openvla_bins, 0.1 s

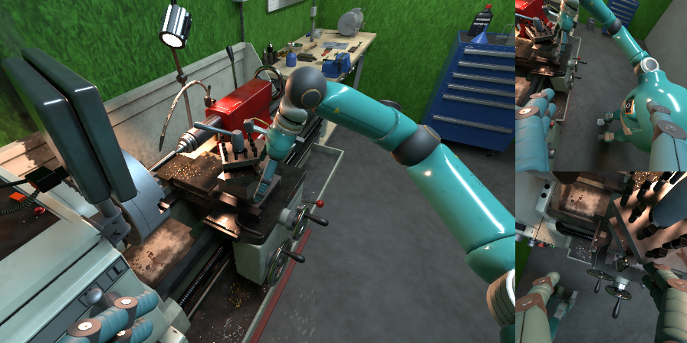R 12 9 603, -31 67 68, 16 -66 73, 120, tips 0 -69 146, 12 67 146, -12 68 147. L -34 127 157, 54 11 84, 82 15 -55, 126, tips 0 75 145, 12 -74 147, -12 -74 147. Camera 1522, -3 -76 -65

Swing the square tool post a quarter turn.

121 130 125 126 137 137 207 128 128 128 128 127 128 128 128 128 128 128 128 128 128 128 255 128 128 128 128 128 128 128 128 128
